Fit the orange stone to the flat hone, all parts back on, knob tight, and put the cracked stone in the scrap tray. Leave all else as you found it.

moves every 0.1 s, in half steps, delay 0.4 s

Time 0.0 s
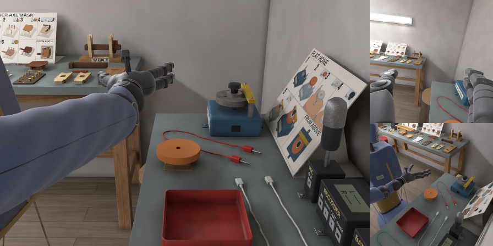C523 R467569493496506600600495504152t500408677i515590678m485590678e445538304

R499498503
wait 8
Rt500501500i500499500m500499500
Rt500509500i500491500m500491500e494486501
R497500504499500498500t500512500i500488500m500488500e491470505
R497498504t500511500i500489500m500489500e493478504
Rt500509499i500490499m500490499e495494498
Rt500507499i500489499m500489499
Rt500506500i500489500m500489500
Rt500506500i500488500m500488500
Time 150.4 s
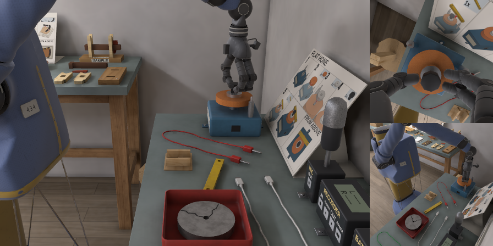C523 R542598556500600500538500407049t500463659i515535660m485534660e443474498

hold
hold
Rt500504500i500496500m500496500e512508494
Rt500505500i500495500m500495500
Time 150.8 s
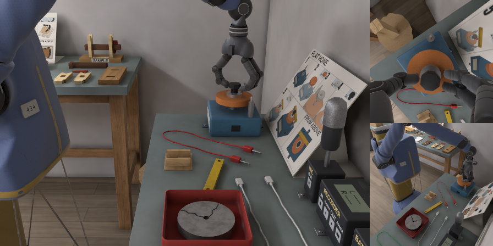C523 R543598556500600500582500443049t500463659i515535660m485534660e443474498

Rm500495500e515510490
Ri500495500m500495500
Ri500495500m500495500
Ri500495500m500495500
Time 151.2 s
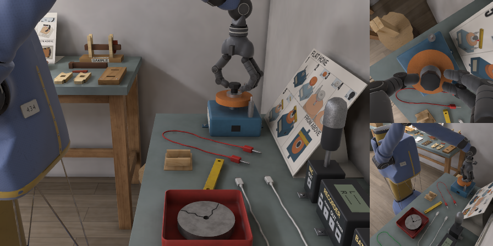C523 R542598556500600500583500444049t500463659i515535660m485534660e444475498

Ri500495500m500495500
R498498501500508500500i500495500m500495500
R498498501500546500500i500495500m500499500
R499498503500588500500i500495500
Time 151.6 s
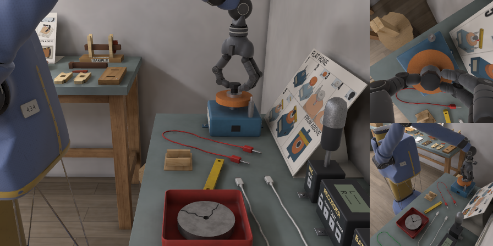C523 R542598556500600500583500444039t500467659i515528660m485528660e445475496

R498500501500608500500t500505498i500498499m500496498
R496500502500610500500t500511496i500494497m500490496
R495498503500610500500t500516493i500491495m500486494
R495498503498612501500t500517492i500489494m500485493
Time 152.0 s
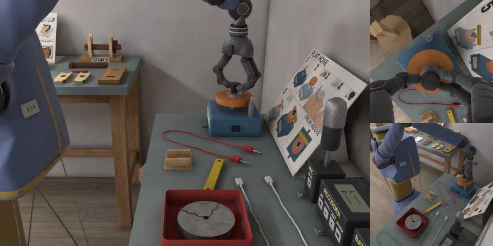C523 R542598556500600500574500432034t500467659i515523661m485525661e446476495

R497498504498610501500t500517493i500488494m500483493
R496496505500610500500
R496496505499610498500
R498496505498610501500
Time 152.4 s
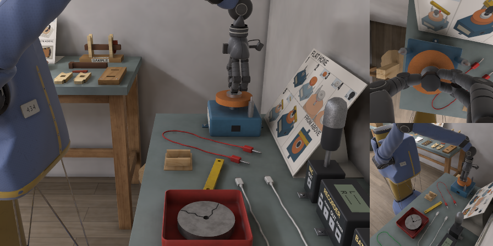C523 R543598556500600501501501400031t500470659i515522660m485525660e454481486

R498496505498602501500e529534492
R498496505500590500500e523526497
R499496507500590500500
R499496507498596501500
